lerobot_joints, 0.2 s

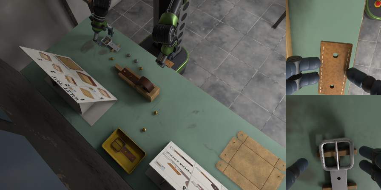R joints -29 -6 82 -24 -44 -141, 431 -57 36, -2 0 -100, -100 -5 2, 76, tips 0 -47 145, 12 46 146, -12 46 147. L joints 23 -11 98 -12 -113 -22, 334 344 85, 19 4 -98, -98 -4 -20, 34, tips 0 26 129, 12 -25 130, -12 -25 131. Torso joints 811. Base. Camera 757 661 903, -23 -31 -92, -70 71 -6
{"right_j1.pos": -29.4, "right_j2.pos": -5.6, "right_j3.pos": 82.4, "right_j4.pos": -24.1, "right_j5.pos": -43.5, "right_j6.pos": -140.6, "right_grip.pos": 60, "right_thumb_x.pos": 0.0, "right_thumb_y.pos": -46.9, "right_thumb_z.pos": 145.1, "right_index_x.pos": 11.5, "right_index_y.pos": 46.0, "right_index_z.pos": 146.5, "right_middle_x.pos": -11.5, "right_middle_y.pos": 46.3, "right_middle_z.pos": 146.6, "left_j1.pos": 22.7, "left_j2.pos": -11.3, "left_j3.pos": 97.6, "left_j4.pos": -11.9, "left_j5.pos": -112.6, "left_j6.pos": -21.9, "left_grip.pos": 27, "left_thumb_x.pos": 0.0, "left_thumb_y.pos": 25.8, "left_thumb_z.pos": 129.0, "left_index_x.pos": 11.5, "left_index_y.pos": -24.8, "left_index_z.pos": 130.2, "left_middle_x.pos": -11.5, "left_middle_y.pos": -25.3, "left_middle_z.pos": 130.9, "t1.pos": 810.9, "forward.pos": 0.0, "left.pos": 0.0, "turn_left.pos": 0.0}

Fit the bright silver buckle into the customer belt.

{"right_j1.pos": -29.2, "right_j2.pos": -4.7, "right_j3.pos": 78.7, "right_j4.pos": -25.4, "right_j5.pos": -40.8, "right_j6.pos": -139.0, "right_grip.pos": 60, "right_thumb_x.pos": 0.0, "right_thumb_y.pos": -46.7, "right_thumb_z.pos": 145.2, "right_index_x.pos": 11.5, "right_index_y.pos": 45.6, "right_index_z.pos": 146.5, "right_middle_x.pos": -11.5, "right_middle_y.pos": 46.6, "right_middle_z.pos": 146.6, "left_j1.pos": 22.7, "left_j2.pos": -11.4, "left_j3.pos": 97.7, "left_j4.pos": -11.9, "left_j5.pos": -112.6, "left_j6.pos": -21.9, "left_grip.pos": 15, "left_thumb_x.pos": 0.0, "left_thumb_y.pos": 22.0, "left_thumb_z.pos": 127.2, "left_index_x.pos": 11.5, "left_index_y.pos": -21.1, "left_index_z.pos": 128.7, "left_middle_x.pos": -11.5, "left_middle_y.pos": -23.3, "left_middle_z.pos": 130.4, "t1.pos": 810.9, "forward.pos": -0.1, "left.pos": 0.0, "turn_left.pos": 0.0}
